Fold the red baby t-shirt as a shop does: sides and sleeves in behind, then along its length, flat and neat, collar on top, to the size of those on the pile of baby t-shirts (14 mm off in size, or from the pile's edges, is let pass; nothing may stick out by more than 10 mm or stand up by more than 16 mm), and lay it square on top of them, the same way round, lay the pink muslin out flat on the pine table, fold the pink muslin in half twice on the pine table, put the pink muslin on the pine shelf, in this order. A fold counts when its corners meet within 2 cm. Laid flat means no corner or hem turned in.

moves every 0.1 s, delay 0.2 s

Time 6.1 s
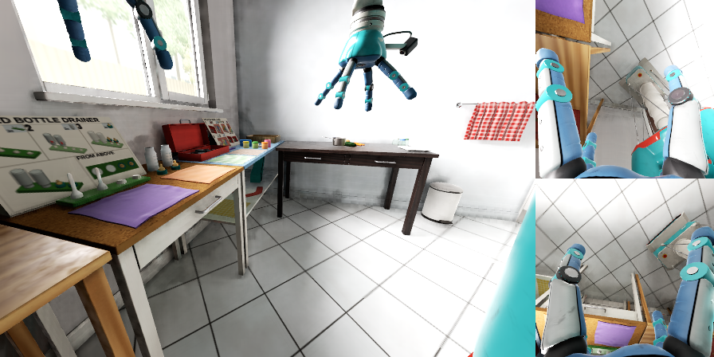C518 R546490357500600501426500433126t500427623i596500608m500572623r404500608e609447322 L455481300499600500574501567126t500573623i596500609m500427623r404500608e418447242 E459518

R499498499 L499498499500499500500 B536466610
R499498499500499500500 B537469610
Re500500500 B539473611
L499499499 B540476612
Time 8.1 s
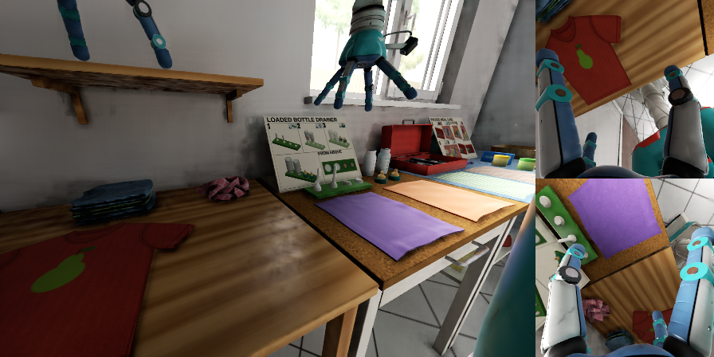C518 R546489357500600500426500433126t500427623i596500608m500572623r404500608e609445320 L455481300500600499574501567126t500573623i596500609m500427623r404500608e418447241 E459518

hold
hold
hold
hold
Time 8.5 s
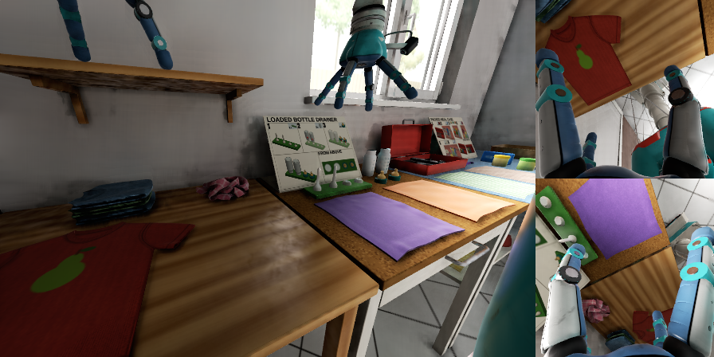C518 R547490357500600500426500433126t500427623i596500608m500572623r404500608e609443319 L455481300500600499574501567126t500573623i596500609m500427623r404500608e418447241 E459518

L501497499 B500500500
R501492499e500491498 L501492499e501491499
R501483499e499477495 L501483499e501481498
R501475499e497466493 L500475499e502474497
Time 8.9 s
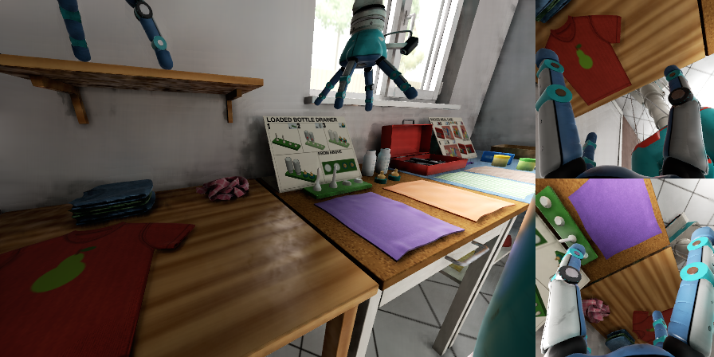C518 R546489357500600500426500433126t500427623i596500608m500572623r404500608e609443320 L455481300500600499574501567126t500573623i596500609m500427623r404500608e418447242 E459518

R501472499e496462491 L500471499e503473497
R500473499e495463492 L500473499e503475498
R500476500e496466493 L501477499e502477498
R500479500e496469494 L501479500e501478499
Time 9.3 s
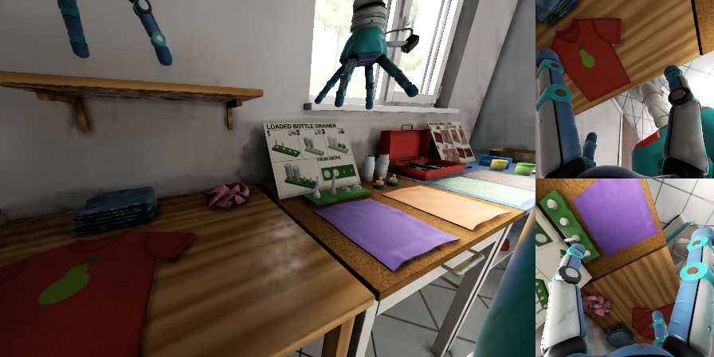C518 R547488357500600500426500433126t500427623i596500608m500572623r404500608e607438317 L455479300500600500574500567126t500573623i596500609m500427623r404500608e419445241 E459518

R501479499e496469494 L500479500e501478499
R501479499e496468494 L500479500e501478499
R500482500e495469495 L500483499e499480499
R500490500e495476496 L501490499e499487499
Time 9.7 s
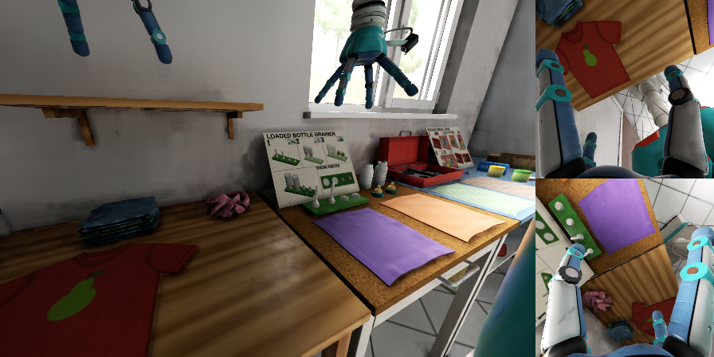C518 R547488357500600500426500433126t500427623i596500608m500572623r404500608e605433314 L455480300500600499574501567126t500573623i596500609m500427623r404500608e420444240 E459518

Re497489497
hold
hold
hold
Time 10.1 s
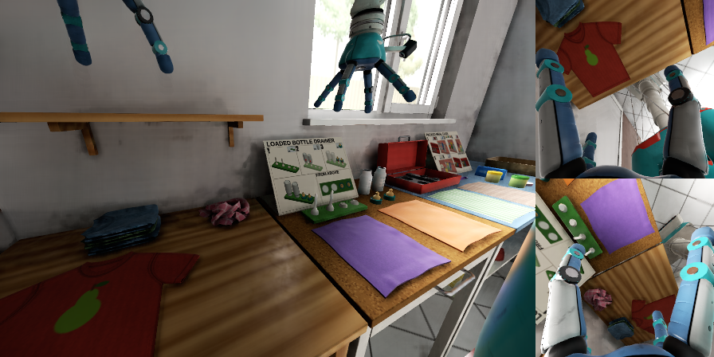C518 R546491357500600500426500433126t500427623i596500608m500572623r404500608e603430313 L455482300500600499574501567126t500573623i596500609m500427623r404500608e420445240 E459518

hold
L500498500 E512508
L500498500 E538524
E570544
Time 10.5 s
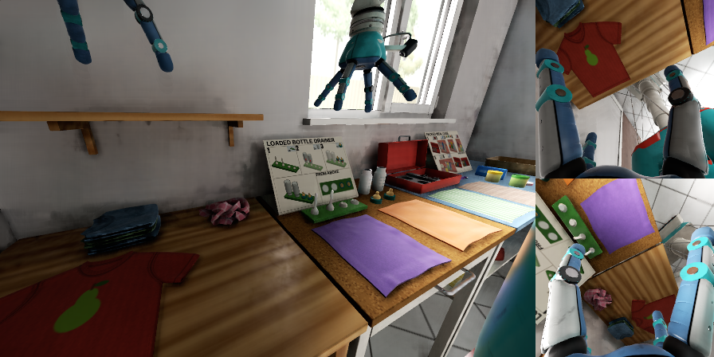C518 R546490357500600500426500433126t500427623i596500608m500572623r404500608e603430313 L455482300500600499574501567126t500573623i596500609m500427623r404500608e420445240 E459518

E594559
E599562
E582552
E551532
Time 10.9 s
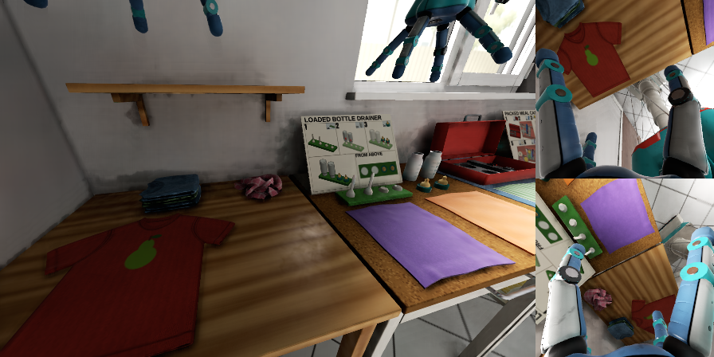C526 R575487344500600500412500452126t500427623i596500608m500572623r404500608e620426287 L473478310499600500588501548126t500573623i596500609m500427623r404500608e425441259 E472527

hold
hold
hold
hold
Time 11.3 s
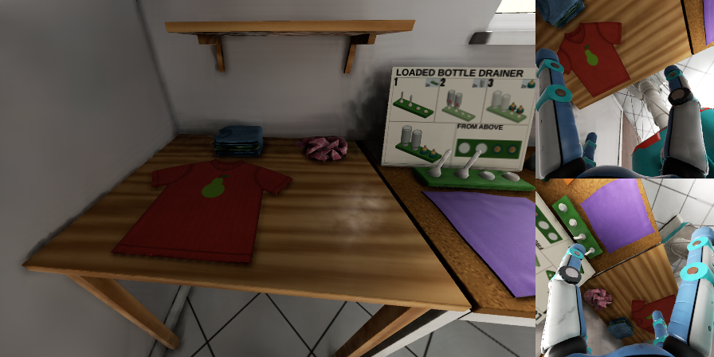C536 R604483320500600500402500478126t500427623i596500608m500572623r404500608e632423253 L497475316499600500598501522126t500573623i596500609m500427623r404500608e436438280 E488537

hold
hold
hold
R501499499
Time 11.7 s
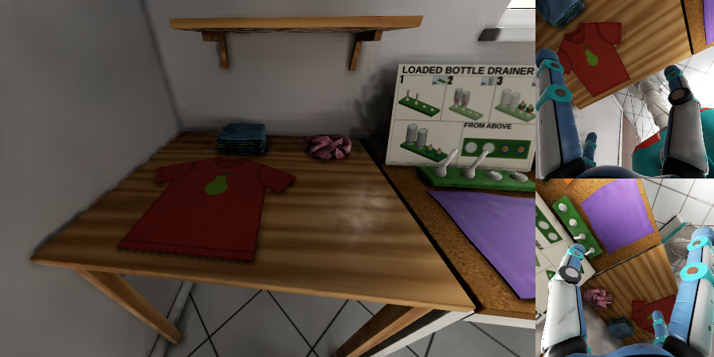C537 R605483319500600500402500479126t500427623i596500608m500572623r404500608e632423252 L498475316499600500598501521126t500573623i596500609m500427623r404500608e437438281 E489537

R503501500500498501500
R506503501501495502500
R508506502501493502500
R509509503502490503500e514520501
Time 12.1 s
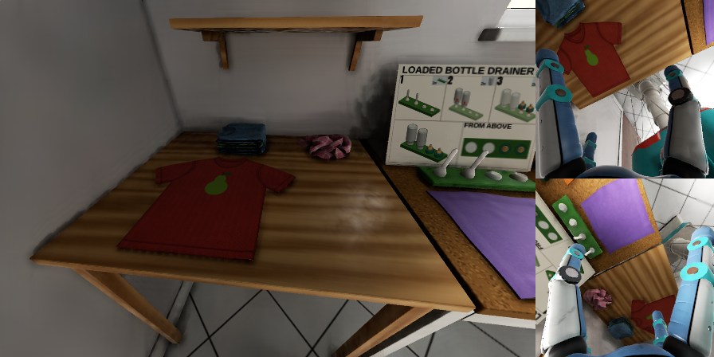C537 R605484320500600500402500478126t500427623i596500608m500572623r404500608e633423252 L498475316499600500598501521126t500573623i596500609m500427623r404500608e437438281 E489537

R509513505502488503500e517527503
R508517507502485504500e516530505
R506522508502483504500e514533508
R501526510502480504500e513538513
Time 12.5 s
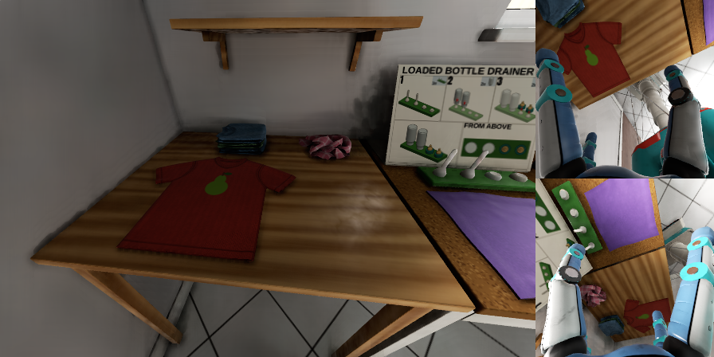C537 R609488321495600502407496464126t500427623i596500608m500572623r404500608e638432253 L498475316499600500598501521126t500573623i596500609m500427623r404500608e437438281 E489537

R495529512502476504500e511541516
R488533515503472504500e506543522
R480535517503469504500e501545527
R470535519503466503500e495544532
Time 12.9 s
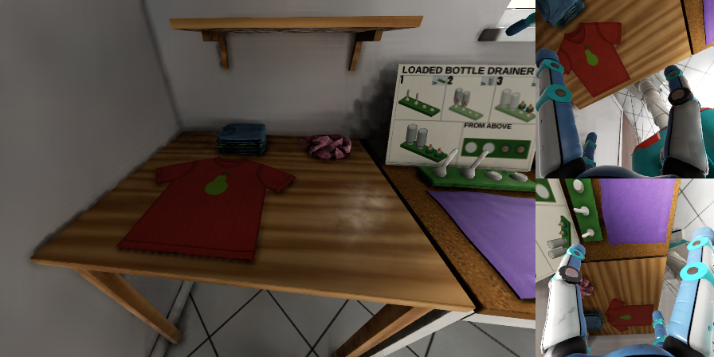C537 R609500326488599502422492438126t500427623i596500608m500572623r404500608e644447258 L498475316499600500598501521126t500573623i596500609m500427623r404500608e437438281 E489537

R462535520504464502500e489542536
R454533520505461502500e482539538
R447530518505459501500e475534541
R440527516506456500500e469532541
